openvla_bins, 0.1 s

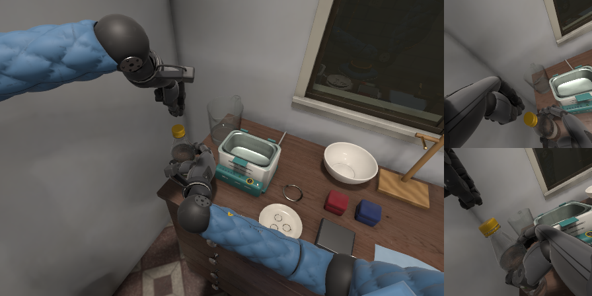R -102 22 624, -64 -20 75, 72 -50 48, 55, tips 16 10 124, 27 81 125, 6 83 125, -16 80 121. L -106 -83 522, 0 69 72, -14 72 -68, 0, tips 15 -49 121, 24 -54 125, 6 -53 121, -13 -41 63. Camera 1360, 0 -69 -72

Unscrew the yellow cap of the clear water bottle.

128 128 128 128 128 128 108 128 128 128 128 128 128 128 128 128 128 128 128 128 128 128 128 128 128 0 127 134 132 128 125 130 128 125 130 128 128 128
